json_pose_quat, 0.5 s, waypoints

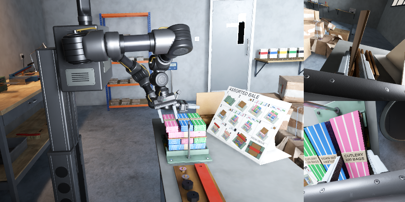R 424 -27 165, 23 1 -97, -97 -2 -23, 62. L 648 352 103, 99 2 -14, 3 -100 0, 22. Base. Camera 308 -1192 583, 3 96 -27, 100 -4 -3
{"right": {"position": [0.424, -0.027, 0.165], "rotation": [0.085, -0.708, 0.696, -0.080], "gripper": 0.062}, "left": {"position": [0.648, 0.352, 0.103], "rotation": [0.007, -0.754, -0.010, -0.657], "gripper": 0.022}, "base": [0.000, 0.000, 0.000]}

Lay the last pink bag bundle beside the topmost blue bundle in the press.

{"right": {"position": [0.435, -0.026, 0.164], "rotation": [0.084, -0.709, 0.696, -0.081]}, "left": {"position": [0.649, 0.351, 0.103]}}
